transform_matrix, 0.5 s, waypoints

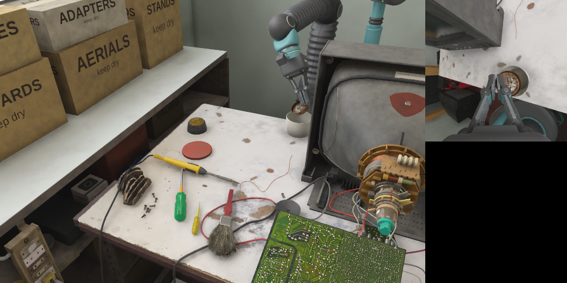R 282 317 113, -6 64 -77, 70 -52 -49, 2. Camera 816 1110 591, -24 -80 -55, -95 32 -4
matrix: 0.709 0.702 -0.057 0.282 0.566 -0.519 0.641 0.317 0.420 -0.487 -0.766 0.113; gripper: 0.002

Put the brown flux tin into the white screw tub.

matrix: 0.709 0.703 -0.057 0.282 0.566 -0.519 0.641 0.318 0.421 -0.487 -0.766 0.079; gripper: 0.000
